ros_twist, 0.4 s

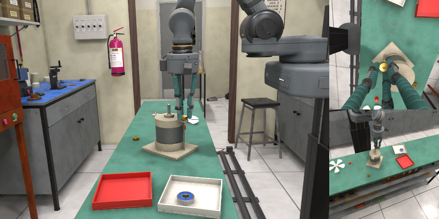R 445 44 1001, 0 -1 -100, 63 78 -1, 24. Base. Camera 458 897 1232, 5 -97 -24, -100 -5 -3

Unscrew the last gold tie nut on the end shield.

twist: {linear: {x: 0.002, y: 0.001, z: 0.000}, angular: {x: 0.02, y: 0.00, z: 2.10}}
gripper: {position: 0.019}
cmd_vel: {linear: {x: 0.000, y: 0.000}, angular: {z: 0.000}}
